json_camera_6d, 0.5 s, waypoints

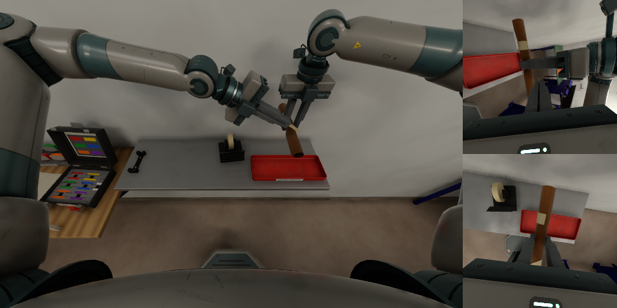R 201 -97 532, 0 62 79, 100 0 0, 27. L 156 -93 450, 87 31 39, 50 -53 -68, 2. Base. Head 0 52. Camera 1508, 0 -62 -79
{"right": {"position": [0.201, -0.097, 0.532], "rotation": [-0.005, -0.788, 0.616, 1.000, -0.003, 0.004], "gripper": 0.027}, "left": {"position": [0.156, -0.093, 0.450], "rotation": [0.001, -0.787, 0.617, 0.500, -0.534, -0.682], "gripper": 0.002}, "base": [0.000, 0.000, 0.000], "head": [0.000, 0.900]}

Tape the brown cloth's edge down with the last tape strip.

{"right": {"position": [0.202, -0.098, 0.529], "rotation": [-0.006, -0.787, 0.616, 1.000, -0.002, 0.008], "gripper": 0.000}, "left": {"position": [0.152, -0.087, 0.458], "rotation": [0.002, -0.787, 0.617, 0.497, -0.535, -0.684], "gripper": 0.000}, "base": [0.000, 0.000, 0.000], "head": [-0.001, 0.900]}
